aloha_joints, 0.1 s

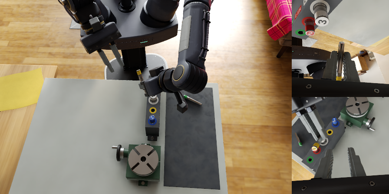R joints -30 11 -4 107 -22 32 10, 491 -51 257, 55 32 -77, 45 -89 -5, 26. L joints -9 55 3 49 15 100 41, 532 33 189, -45 -50 -74, 48 -83 27, 10. Torso joints 505. Camera 957 19 874, -48 2 -88, 12 99 -5
[-0.159, 0.953, 0.060, 0.854, 0.261, 1.750, 0.710, 0.09, -0.530, 0.195, -0.078, 1.870, -0.381, 0.555, 0.173, 0.23, 0.505]

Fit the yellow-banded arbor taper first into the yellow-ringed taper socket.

[-0.161, 0.997, 0.075, 0.817, 0.363, 1.729, 0.868, 0.00, -0.530, 0.195, -0.078, 1.868, -0.380, 0.557, 0.173, 0.23, 0.505]
